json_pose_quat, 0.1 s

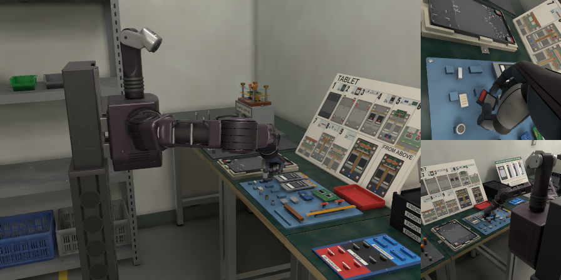R 468 -110 37, -7 -4 -100, 67 74 -7, 9, tips 15 24 91, 15 54 92, 6 37 54, -8 35 49, -18 34 44. Base. Camera -13 -1329 565, 22 93 -28, 97 -23 -2
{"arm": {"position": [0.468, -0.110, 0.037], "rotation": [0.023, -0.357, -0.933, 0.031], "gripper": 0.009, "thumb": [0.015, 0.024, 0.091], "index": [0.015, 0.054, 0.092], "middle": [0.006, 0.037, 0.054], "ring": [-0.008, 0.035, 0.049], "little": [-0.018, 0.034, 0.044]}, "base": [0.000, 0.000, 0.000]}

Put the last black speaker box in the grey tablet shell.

{"arm": {"position": [0.458, -0.076, 0.038], "rotation": [0.026, -0.276, -0.960, 0.041], "gripper": 0.000, "thumb": [0.015, 0.028, 0.089], "index": [0.016, 0.049, 0.090]}}
